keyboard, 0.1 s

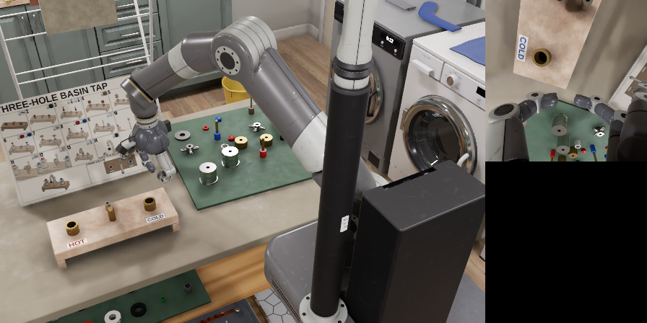R -258 938 1164, 2 100 2, -66 0 75, 26, tips 0 -26 158, 30 123 158, 0 24 160, -30 125 157. Base. Camera 1054, -1 61 79, 100 2 0

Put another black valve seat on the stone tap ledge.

> d18 f1 w15 e8
